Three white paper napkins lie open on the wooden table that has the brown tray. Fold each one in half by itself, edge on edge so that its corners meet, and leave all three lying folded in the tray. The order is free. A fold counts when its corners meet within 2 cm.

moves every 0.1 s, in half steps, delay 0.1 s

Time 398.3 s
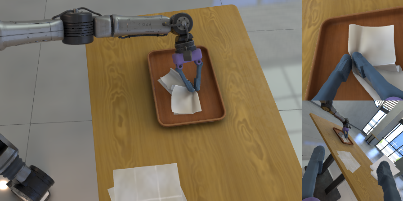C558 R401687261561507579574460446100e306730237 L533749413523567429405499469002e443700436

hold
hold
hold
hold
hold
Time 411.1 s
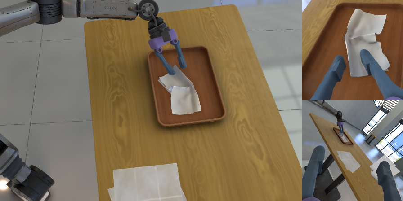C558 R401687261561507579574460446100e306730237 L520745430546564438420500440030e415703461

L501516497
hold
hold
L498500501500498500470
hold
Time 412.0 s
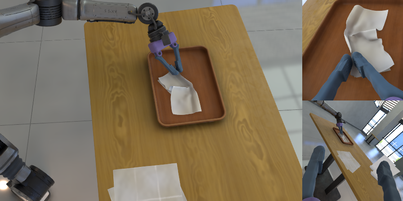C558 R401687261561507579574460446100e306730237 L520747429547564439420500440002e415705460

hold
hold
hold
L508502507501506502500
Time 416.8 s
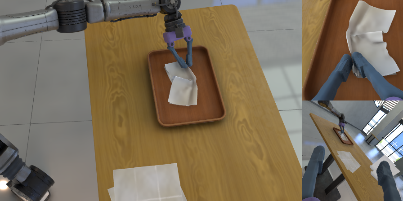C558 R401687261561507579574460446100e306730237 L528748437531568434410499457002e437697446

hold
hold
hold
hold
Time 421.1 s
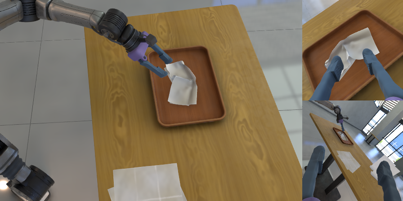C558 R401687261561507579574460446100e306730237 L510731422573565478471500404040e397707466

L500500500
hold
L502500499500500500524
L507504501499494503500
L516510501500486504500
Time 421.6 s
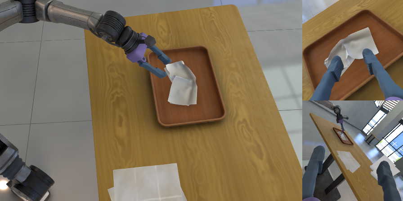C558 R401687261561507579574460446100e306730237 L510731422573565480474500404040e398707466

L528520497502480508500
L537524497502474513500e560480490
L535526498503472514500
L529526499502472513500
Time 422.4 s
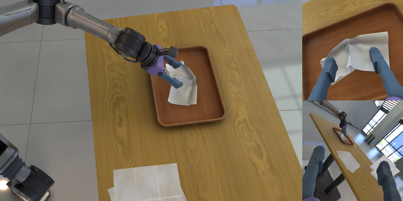C558 R401687261561507579574460446100e306730237 L520740421567574503504500400064e415703461

L499526498500500500500
L497526499
L497526499
L497526499
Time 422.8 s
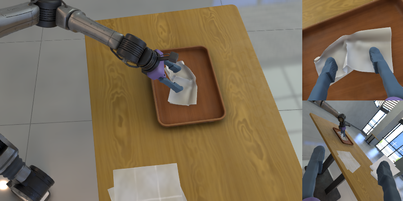C558 R401687261561507579574460446100e306730237 L520746421567574503504500400064e414706460

L497518499
hold
hold
hold
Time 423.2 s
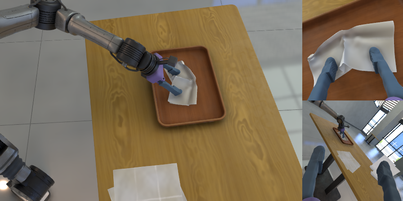C558 R401687261561507579574460446100e306730237 L520749421567574503504500400064e414707460

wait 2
L500502500
L500506500500500500512
L500508500
L500508500
L500506500
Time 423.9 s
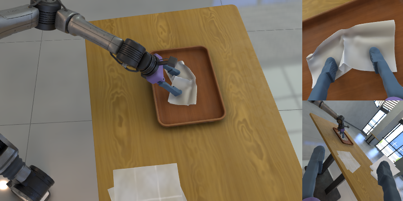C558 R401687261561507579574460446100e306730237 L520750421567574503504500400076e413707459

L498506501500500500512
L500508500
L500506500501500502512
hold
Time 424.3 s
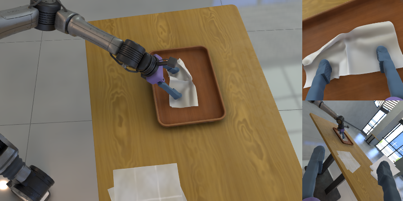C558 R401687261561507579574460446100e306730237 L520751421567574503504500400092e413708459

hold
hold
L500504500500500500500
hold
hold
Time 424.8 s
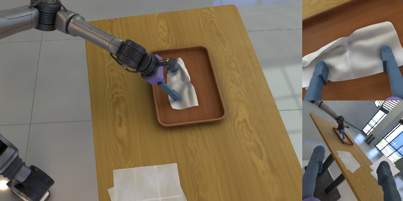C558 R401687261561507579574460446100e306730237 L520751421567574503504500400100e413708459

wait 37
L501504502
L511504504
L524504504
L531504504
L531504504
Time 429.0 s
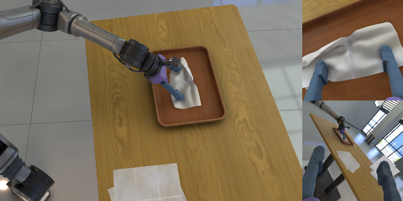C558 R401687261561507579574460446100e306730237 L524751421567574503504500400100e416707458

L530506505
L528506506
L518504504
hold
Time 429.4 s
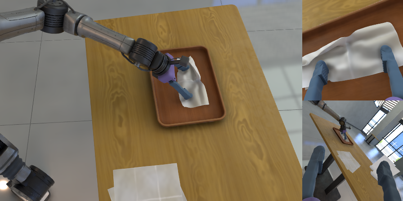C558 R401687261561507579574460446100e306730237 L529751422567574503504500400100e420707456

L503506501
hold
hold
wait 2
L500486500
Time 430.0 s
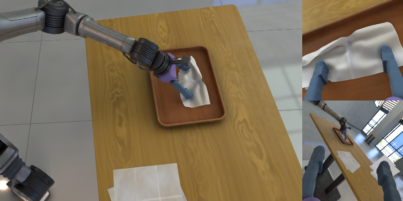C558 R401687261561507579574460446100e306730237 L530751422567574503504500400100e420707455

L500466500
L496450497
L494448496
L487452493498508496500
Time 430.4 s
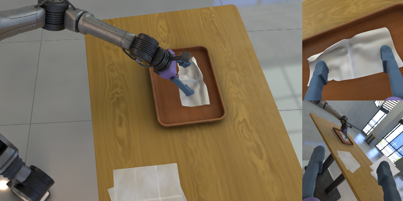C558 R401687261561507579574460446100e306730237 L529743422567574503504500400100e421703458

L480456487499516494500
L469458482500522491500
L462458479498524487500
L461462479498524487500
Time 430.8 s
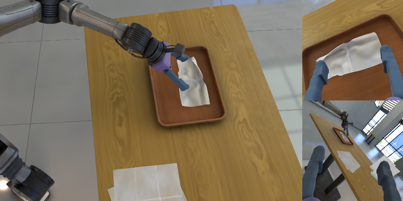C558 R401687261561507579574460446100e306730237 L523733419571571493491500400100e413702462

L465466479499524489500
L472472485498520492500
L481480489499512494500
L490492494499506498500
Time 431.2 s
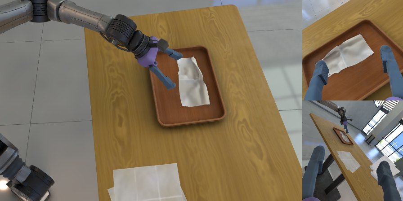C558 R401687261561507579574460447100e306730237 L516726415574565481475500403100e406705465

L497498499500502500500
hold
hold
L496504482500508500460
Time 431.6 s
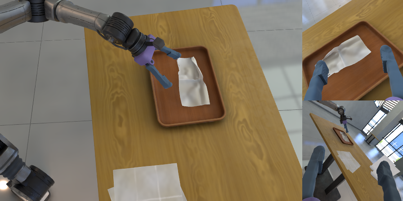C558 R401687261561507579574460446100e306730237 L515725415574564480474500404100e406705465

L489508465500516500460
L484512450500524500460
L479516436499532498460
L477518431499534498460
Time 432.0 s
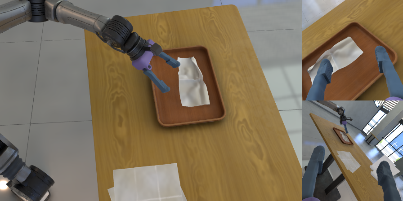C558 R401687261561507579574460446100e306730237 L513727406570564469460500408057e407704465

L474518430498534501468e514484502
L474518430498534501500e519478502
L476518429499536498500
L476518429497536499500
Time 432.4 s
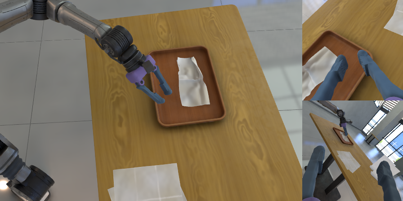C558 R401687261561507579574460446100e306730237 L507731390560564452438500422022e411700465

L474516430498534501500
L474516430500534500500
L475516432499536498500
L475518432497536499500
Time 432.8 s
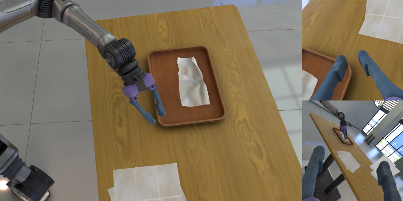C558 R401687261561507579574460446100e306730237 L502735376548563439421500438022e416697464

L475518432497534499500
L475518432500534500500
L473516433500534500500
L474516435497534499500
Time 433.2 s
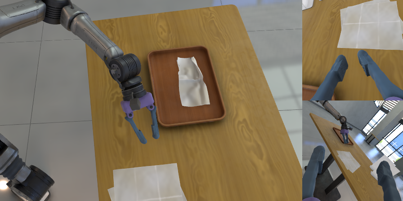C558 R401687261561507579574460446100e306730237 L497739361530562428408500461022e423699457

L476516438497532499500
L481512449500524500500
L487508464500518500500
L492504484
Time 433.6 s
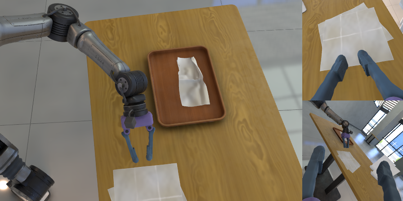C558 R401687261561507579574460446100e306730237 L491742347512562422401500485022e429709446

hold
hold
hold
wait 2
L504514489
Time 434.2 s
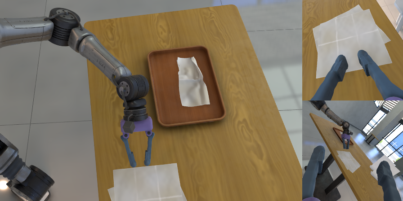C558 R401687261561507579574460446100e306730237 L491742346510561422401500488022e429710446

L507528479
L505530479500502500500
L503526487
L500524496
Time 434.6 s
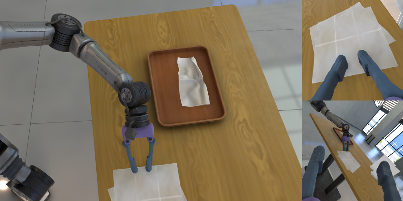C558 R401687261561507579574460446100e306730237 L492747343509561422401500488022e429713442

L500522500
L500512500
L500504500
hold
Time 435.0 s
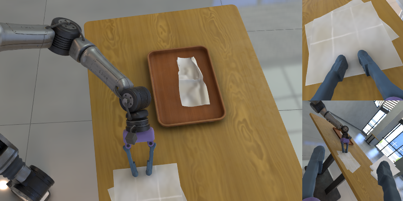C558 R401687261561507579574460446100e306730237 L492751342509561422401500489022e429715441

L500500500
L499500503
L487502518500498500500
L474504538
L464504554500498500500
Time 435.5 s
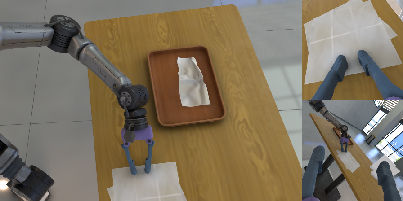C558 R401687261561507579574460446100e306730237 L490752345510561422401500487022e428714443

L458506563
L456506569501498502500
L459506574501498502500
L464506580
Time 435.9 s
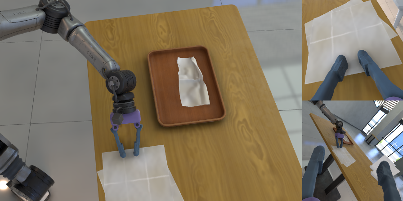C558 R401687261561507579574460446100e306730237 L481752359511561422401500485022e420706456

L471506586
L479506589
L484506589
L486506592
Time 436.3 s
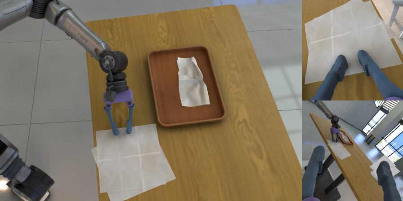C558 R401687261561507579574460446100e306730237 L476752377512561422401500485022e408700466

L486506592
L486506592
L486506592
L487506594
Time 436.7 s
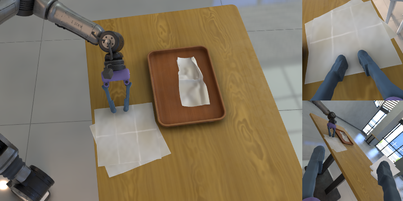C558 R401687261561507579574460446100e306730237 L472752397512561422401500485022e395701470

L487506594
L485506590
L485506586
L488506571
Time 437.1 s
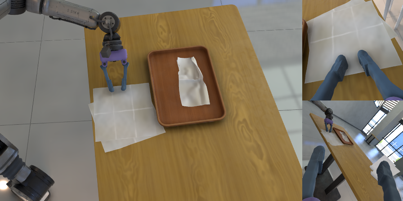C558 R401687261561507579574460446100e306730237 L469752417512561422401500485022e386702471

L492506551
L496506527
L498506510
hold
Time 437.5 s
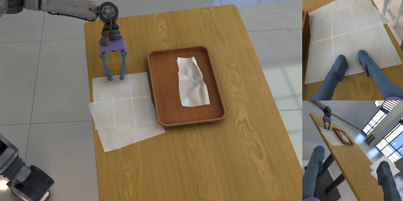C558 R401687261561507579574460446100e306730237 L468752426511561422401500486022e384701472

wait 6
L499506503500498500500
hold
hold
hold
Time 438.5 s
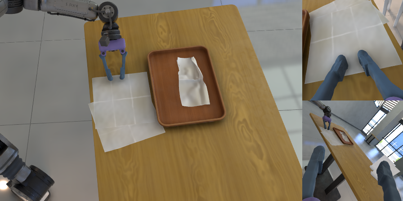C558 R401687261561507579574460446100e306730237 L468752426512561422401500485022e383701471

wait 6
L496506520
L490506556
L487506580
L487506580
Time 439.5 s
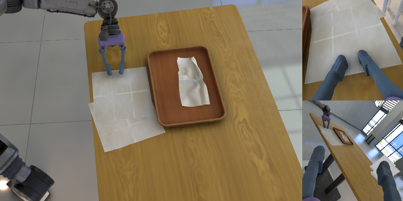C558 R401687261561507579574460446100e306730237 L467752436512561422401500485022e382701472

L489506559
L495506530
hold
hold
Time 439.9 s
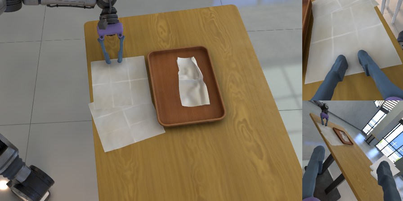C558 R401687261561507579574460446100e306730237 L465752444512561422401500485022e382700472

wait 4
L502488495501500502518e496508497
L504472482e494518492
L512476456e496532484
L518490433e504534482
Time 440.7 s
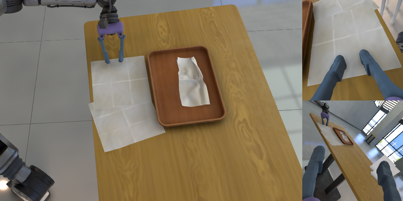C558 R401686261561507579574460446100e306730237 L466748441512561422401500485040e381704470

L520500428
L518502433
L513508451497500499500
L508514471
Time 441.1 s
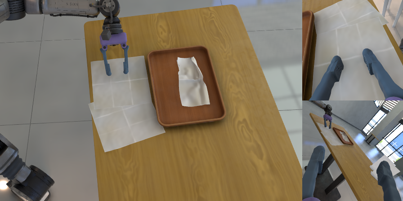C558 R401687261561507579574460446100e306730237 L470748427511562422401499485040e384707469

L504520489
L501522497
L500514500
hold
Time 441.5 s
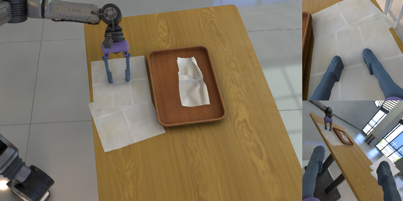C558 R401687261561507579574460446100e306730237 L471751423512561421401500485040e385709467

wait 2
L498506501
L498508501501500502490
L498508501501500502490
L498508501501500502490
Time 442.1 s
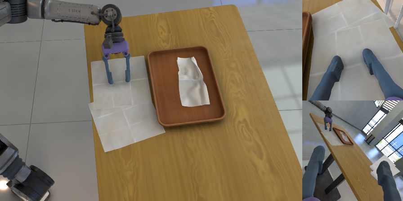C558 R401687261561507579574460446100e306730237 L471751423512560421401500485039e385709467

L498508501500500500490
L498508501500500500490
L499508503501500502490
L501508502501500502490
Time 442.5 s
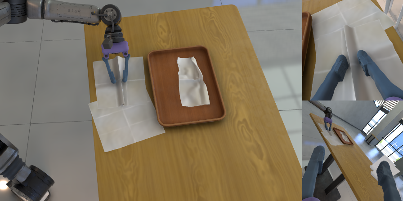C558 R401687261561507579574460446100e306730237 L471752423512560421401500485016e385709467

L500506500503500501493
L498506501503500501495
L498506501
L498508501
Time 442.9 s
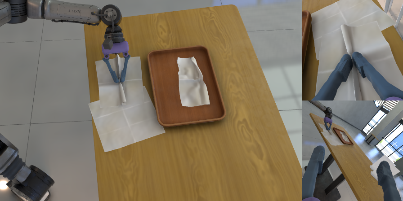C558 R401687261561507579574460446100e306730237 L471752423512561422401500485002e385709467

hold
hold
hold
hold
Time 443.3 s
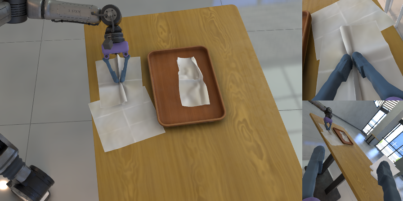C558 R401687261561507579574460446100e306730237 L471752423512561422401500485002e385709467

hold
L498506501
hold
hold
L498508501
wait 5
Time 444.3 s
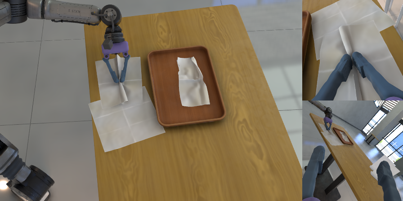C558 R401687261561507579574460446100e306730237 L471752423512561422401500485002e385709467

hold
hold
hold
hold
hold
hold
hold
hold
hold
hold
hold
hold
hold
hold
hold
hold
L499506503
hold
L500508500
hold
hold
hold
hold
hold
hold
L498506501
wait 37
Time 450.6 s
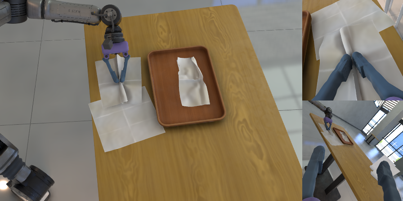C558 R401687261561507579574460446100e306730237 L471752423512561422401500485002e385709467

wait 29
L500486500503500501500
L502464499505500502500
L504448498507502501500
L505442497507502501500
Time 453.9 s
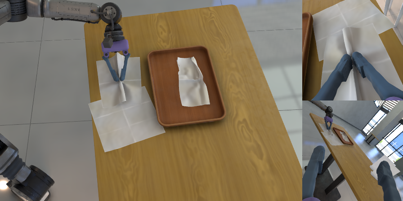C558 R401687261561507579574460446100e306730237 L471747423512563423401500485002e385706469

L513446496508500503500
L524454495508500503500
L535474494
L545494491502500499500
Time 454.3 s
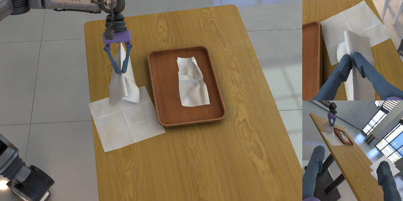C558 R401687261561507579574460446100e306730237 L474737422510568427401499485002e389702471

L549506491
L547508492
L547510492
L546510493
